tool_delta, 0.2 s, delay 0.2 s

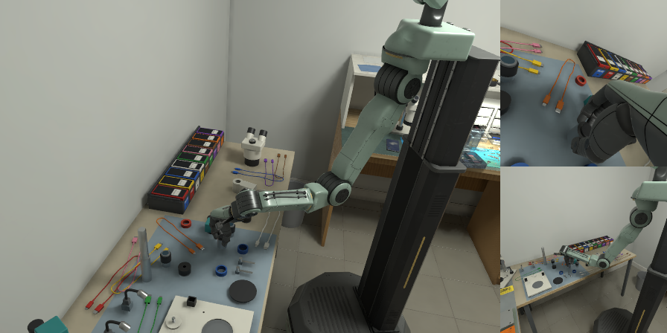R -45 922 1022, 0 100 0, -56 0 83, 27, tips 20 33 148, 28 79 150, 5 81 150, -16 74 146. Base. Camera 1745, 3 52 86, 100 -6 0

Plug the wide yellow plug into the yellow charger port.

R500501521500500500485t501512496i500494498m499495498 B500500500
